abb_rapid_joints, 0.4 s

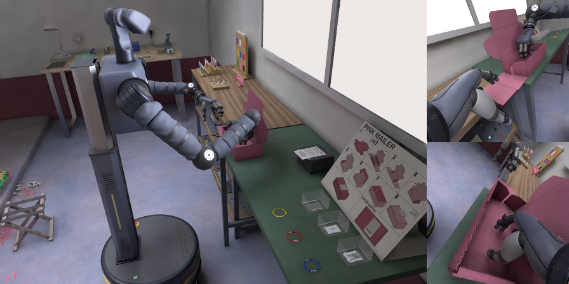R joints 41 18 -42 82 67 -78 -48, 533 -31 815, 0 0 -100, 8 100 0, 50, tips 15 14 125, 24 79 126, 6 79 125, -10 40 66, -21 39 59. L joints -10 58 -3 103 111 -45 -41, 449 290 844, 6 -52 -86, -79 50 -35, 91, tips 15 6 125, 24 -100 125, 6 -100 125, -10 -40 66, -22 -39 60. Torso joints 682. Base. Camera 132 -1385 1601, 16 87 -47, 98 -21 -6
T_ROB_R: MoveAbsJ [41.2,17.8,-42.3,82.2,66.5,-78.2,-47.6], vmax, fine, tool0;
T_ROB_R: g_MoveTo 49.9;
T_ROB_R: Set_thumb [15.2,14.4,124.5];
T_ROB_R: Set_index [23.6,79.4,125.6];
T_ROB_R: Set_middle [6.1,79.2,124.9];
T_ROB_R: Set_ring [-10.1,40.0,66.1];
T_ROB_R: Set_little [-21.2,39.5,59.2];
T_ROB_L: MoveAbsJ [-9.9,57.9,-2.6,103.3,110.6,-45.3,-41.5], vmax, fine, tool0;
T_ROB_L: g_MoveTo 90.8;
T_ROB_L: Set_thumb [15.5,6.3,124.6];
T_ROB_L: Set_index [23.8,-99.6,125.3];
T_ROB_L: Set_middle [6.4,-99.5,125.0];
T_ROB_L: Set_ring [-9.7,-40.2,66.0];
T_ROB_L: Set_little [-21.6,-39.0,59.8];
Set_torso [682.0];
Set_base [0.0,0.0,0.0];

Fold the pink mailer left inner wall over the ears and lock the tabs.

T_ROB_R: MoveAbsJ [39.5,17.0,-43.0,78.2,66.0,-75.0,-51.3], vmax, fine, tool0;
T_ROB_R: g_MoveTo 49.8;
T_ROB_R: Set_thumb [15.2,13.7,124.1];
T_ROB_R: Set_index [23.5,79.8,125.6];
T_ROB_R: Set_middle [6.1,79.8,124.9];
T_ROB_R: Set_ring [-10.2,40.2,65.4];
T_ROB_R: Set_little [-21.7,39.3,58.6];
T_ROB_L: MoveAbsJ [-13.7,45.6,5.1,93.6,117.7,-54.4,-73.0], vmax, fine, tool0;
T_ROB_L: g_MoveTo 90.6;
T_ROB_L: Set_thumb [15.4,6.1,124.7];
T_ROB_L: Set_index [23.9,-99.4,124.9];
T_ROB_L: Set_middle [6.5,-99.6,125.0];
T_ROB_L: Set_ring [-9.9,-40.4,66.5];
T_ROB_L: Set_little [-21.5,-39.0,59.8];
